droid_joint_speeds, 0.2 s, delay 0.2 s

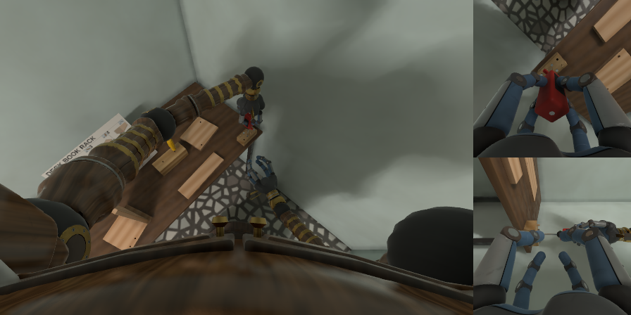R joints -49 -22 17 73 11 39 43, 520 -84 116, 89 45 0, 32 -63 70, 50, tips 0 -35 179, 35 0 179, 0 35 179, -34 0 178. L joints 8 52 -75 65 48 -85 12, 720 -52 221, 2 1 -100, -76 65 -1, 34, tips 0 26 179, 26 0 178, 0 -28 179, -28 -1 179. Torso joints 618. Base. Camera 96 0 1080, 42 1 -91, 2 -100 0

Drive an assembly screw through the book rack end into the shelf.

[0.00, 0.00, 0.00, 0.00, 0.00, 0.00, 0.00, 0.74, 0.000, 0.000, 0.000, 0.000, 0.000, 0.000, 0.000, 0.000, 0.000, 0.000, 0.000, 0.000, 0.03, -0.01, -0.01, 0.05, -0.01, -0.02, 0.01, 0.90, 0.000, 0.000, 0.000, 0.000, 0.000, 0.000, 0.000, 0.000, 0.000, 0.000, 0.000, 0.000, 0.000, 0.000, 0.000, 0.00]
